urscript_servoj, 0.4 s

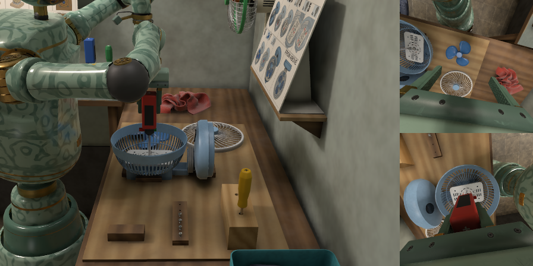R joints 108 30 -85 119 140 -115 37, 385 -85 239, -1 0 -100, -100 -1 1, 42. L joints 131 55 -95 129 -101 116 -144, 350 211 310, 1 0 -100, 0 100 0, 110. Torso joints 296. Base. Camera 449 -1219 700, 7 90 -43, 100 -6 4
servoj([1.8769, 0.5241, -1.4873, 2.0743, 2.4411, -2.0132, 0.6476]) # right
rq_move(158) # right
servoj([2.2896, 0.9546, -1.6622, 2.2564, -1.7684, 2.0284, -2.5110]) # left
rq_move(0) # left
set_torso([0.296])
set_base([0.000, 0.000, 0.0000])

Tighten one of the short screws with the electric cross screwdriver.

servoj([1.8779, 0.5221, -1.4871, 2.0734, 2.4439, -2.0154, 0.6407]) # right
rq_move(181) # right
set_base([0.000, 0.000, 0.0001])
